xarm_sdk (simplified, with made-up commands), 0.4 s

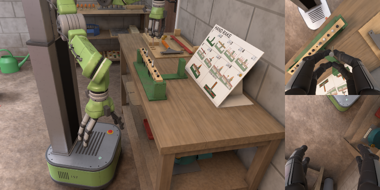R 308 -521 847, 0 0 -100, 67 74 0, 126, tips 18 -74 147, 18 74 147, -18 74 147, -18 -74 147. L 436 96 1015, 0 1 -100, 42 91 1, 2, tips 19 8 147, 18 -10 147, -18 -7 146, -18 5 146. Base. Camera 516 -1111 1399, -10 84 -54, 99 14 4
right.set_servo_cartesian([308.0, -521.1, 847.1, 179.9, -0.2, 138.1])
right.set_gripper_position(850)
right.move_thumb(18.4, -73.9, 146.7)
right.move_index(18.4, 73.7, 146.7)
right.move_middle(-18.4, 73.7, 146.7)
right.move_ring(-18.4, -73.7, 146.7)
left.set_servo_cartesian([435.9, 96.0, 1014.6, 179.5, 0.0, 155.1])
left.set_gripper_position(14)
left.move_thumb(18.5, 7.6, 146.5)
left.move_index(18.4, -10.5, 147.0)
left.move_middle(-18.4, -7.0, 145.9)
left.move_ring(-18.4, 5.1, 146.0)
base.move(0.0, 0.0, 0.0)

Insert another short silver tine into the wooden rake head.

right.set_servo_cartesian([308.1, -521.5, 847.0, 180.0, -0.1, 138.1])
right.move_index(18.4, 73.6, 146.7)
right.move_middle(-18.4, 73.6, 146.7)
left.set_servo_cartesian([422.4, 24.4, 1003.9, 180.1, 0.2, 155.1])
left.set_gripper_position(0)
left.move_thumb(18.5, 2.0, 144.0)
left.move_index(18.4, -1.5, 143.7)
left.move_middle(-18.4, -0.7, 143.1)
left.move_ring(-18.4, -1.7, 143.2)
base.move(0.0, -0.1, 0.0)
